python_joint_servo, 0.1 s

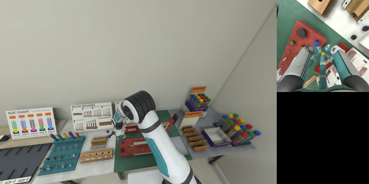R joints -34 40 108 0 31 52, 480 286 131, 1 0 -100, 95 -31 1, 10, tips 0 -13 146, 12 -4 147, 7 11 146, -8 11 147, -13 -4 146. Torso joints 756. Base. Camera 29 179 957, 80 -9 -60, -11 -99 0
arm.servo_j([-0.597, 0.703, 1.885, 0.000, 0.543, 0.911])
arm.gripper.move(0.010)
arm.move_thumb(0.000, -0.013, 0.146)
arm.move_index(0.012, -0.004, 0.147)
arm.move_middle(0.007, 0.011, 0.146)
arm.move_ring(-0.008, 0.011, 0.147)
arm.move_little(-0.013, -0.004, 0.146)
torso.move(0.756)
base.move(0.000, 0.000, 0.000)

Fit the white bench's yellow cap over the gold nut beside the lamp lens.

arm.servo_j([-0.562, 0.627, 2.048, -0.002, 0.461, 0.878])
arm.gripper.move(0.000)
arm.move_thumb(0.000, 0.000, 0.139)
arm.move_index(-0.007, 0.002, 0.134)
arm.move_middle(-0.003, -0.004, 0.135)
arm.move_ring(0.005, -0.006, 0.134)
arm.move_little(0.004, 0.001, 0.135)
